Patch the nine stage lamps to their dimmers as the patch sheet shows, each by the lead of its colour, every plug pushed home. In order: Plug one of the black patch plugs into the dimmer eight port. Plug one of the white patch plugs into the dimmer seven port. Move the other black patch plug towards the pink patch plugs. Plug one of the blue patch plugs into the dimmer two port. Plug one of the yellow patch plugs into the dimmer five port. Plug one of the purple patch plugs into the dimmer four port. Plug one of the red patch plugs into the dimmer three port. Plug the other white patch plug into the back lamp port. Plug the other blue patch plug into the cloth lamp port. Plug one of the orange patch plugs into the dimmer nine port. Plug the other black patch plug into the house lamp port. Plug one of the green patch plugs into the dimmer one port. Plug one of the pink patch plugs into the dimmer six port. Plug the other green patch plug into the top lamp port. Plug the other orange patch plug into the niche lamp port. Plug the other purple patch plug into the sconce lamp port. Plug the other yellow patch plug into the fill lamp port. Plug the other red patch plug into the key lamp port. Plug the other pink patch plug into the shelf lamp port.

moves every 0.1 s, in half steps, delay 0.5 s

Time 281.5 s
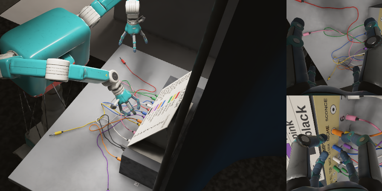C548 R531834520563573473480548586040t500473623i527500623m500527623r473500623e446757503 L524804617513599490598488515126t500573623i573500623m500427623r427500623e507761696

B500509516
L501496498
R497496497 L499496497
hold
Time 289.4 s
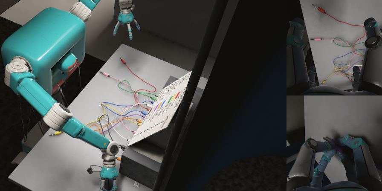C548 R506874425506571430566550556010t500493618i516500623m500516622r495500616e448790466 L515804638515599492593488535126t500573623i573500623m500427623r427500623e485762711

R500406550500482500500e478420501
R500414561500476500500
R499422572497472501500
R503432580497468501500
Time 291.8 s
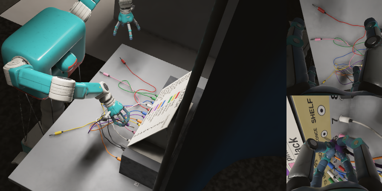C548 R523846506565569468487551585010t500493618i516500623m500516622r495500616e453764480 L515804638515599492593488535126t500573623i573500623m500427623r427500623e485762711

hold
R500496500
R508496497499500497500
R515496496498502495500
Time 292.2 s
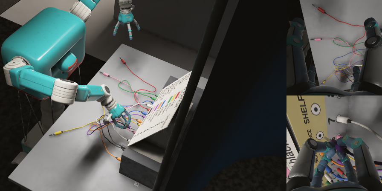C548 R523848505566569469487552585010t500493618i516500623m500516622r495500616e453765480 L515804638515599492593488535126t500573623i573500623m500427623r427500623e485762711

R515496496
R511496496
R508496497
R506496496
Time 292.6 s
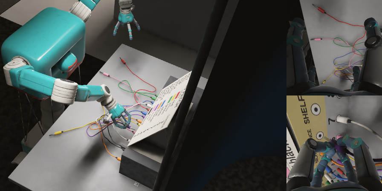C548 R524848505566568468487552585010t500493618i516500623m500516622r495500616e453765480 L515804638515599492593488535126t500573623i573500623m500427623r427500623e485762711

R508496497
R506496496
R503496499
hold
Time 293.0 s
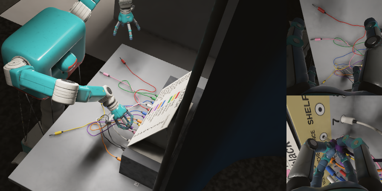C548 R527848504567567467489553584010t500493618i516500623m500516622r495500616e454766481 L515804638515599492593488535126t500573623i573500623m500427623r427500623e485762711

hold
hold
hold
hold
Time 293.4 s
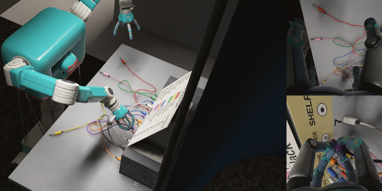C548 R529848503567567467489553584010t500493618i516500623m500516622r495500616e454766481 L515804638515599492593488535126t500573623i573500623m500427623r427500623e485762711

hold
hold
hold
hold
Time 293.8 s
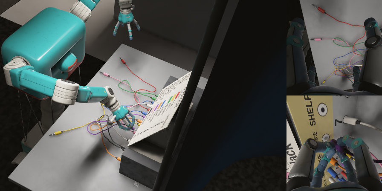C548 R529848503567567467489553584010t500493618i516500623m500516622r495500616e454766481 L515804638515599492593488535126t500573623i573500623m500427623r427500623e485762711

R506496496t500507495i473500482m500475483r511500492
R515496491t500509494i471500480m500472481r513500491
R521496487i470500479r514500490
R524496484t500509494m500472481
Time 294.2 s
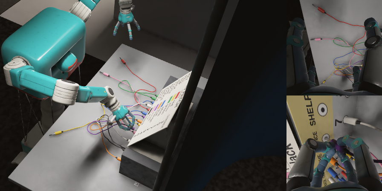C548 R529848503567567467489553584010t500493618i516500623m500516622r495500616e454766481 L515804638515599492593488535126t500573623i573500623m500427623r427500623e485762711

R527496483
R529494482499500497500
R527496483e504500506
R521496487
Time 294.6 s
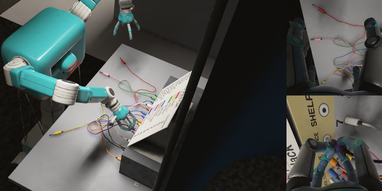C548 R531848502567567467488553584009t500493617i516500623m500516621r496500616e454767481 L514804639515599492593488535126t500573623i573500623m500427623r427500623e485762711

R518496488r513500491
hold
hold
hold
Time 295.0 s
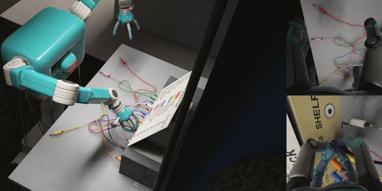C548 R534848500567567468488552585009t500493617i517500622m500515621r496500615e455767481 L514804639515598492593488535126t500573623i573500623m500427623r427500623e485762711

hold
hold
hold
hold
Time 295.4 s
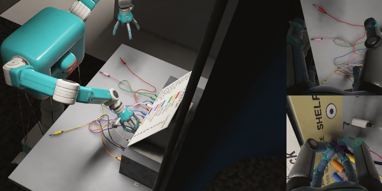C548 R534848500567568468488552585008t500493617i517500623m500515621r496500615e455767482 L514804639516598492593488535126t500573623i573500623m500427623r427500623e485762711

hold
hold
hold
hold
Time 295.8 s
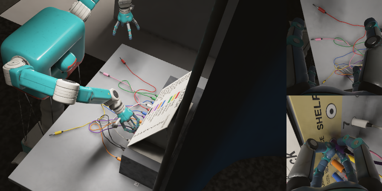C548 R534848500567568468488552585008t500493617i517500623m500515621r496500615e455767482 L514804639516598492593488535126t500573623i573500623m500427623r427500623e485762711

hold
hold
hold
hold
